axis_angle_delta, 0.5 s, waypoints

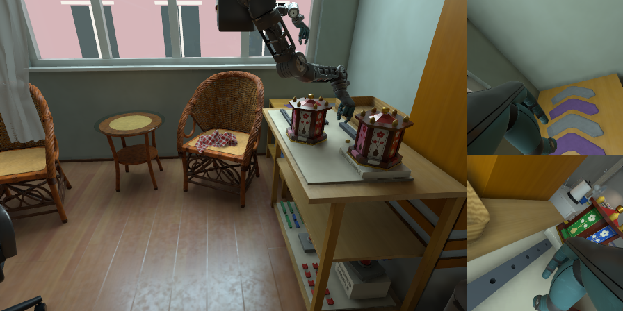R 518 -136 872, -15 -5 -99, 34 -94 -1, 18, tips 15 24 124, 15 70 126, 7 43 74, -10 40 66. L 500 596 1148, 0 0 -100, -87 -50 0, 14, tips 15 -26 124, 15 -68 126, 6 -44 74, -10 -40 66. Base. Camera -122 -1437 1375, 7 88 -47, 100 -7 0

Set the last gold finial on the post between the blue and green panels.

right position: -0.1 -10.4 -2.7; rotation: -0.09 0.37 -0.92 15.4; thumb: 0.0 0.0 0.0; index: 0.0 0.0 0.0; middle: 0.0 0.0 0.0; ring: 0.0 0.0 0.0
left position: 0.0 0.0 0.0; gripper: 1.4; thumb: 0.0 0.1 0.0; index: 0.0 0.0 0.0; middle: 0.0 0.0 0.0; ring: 0.0 0.0 0.0
base: 0.0 0.0 0.0
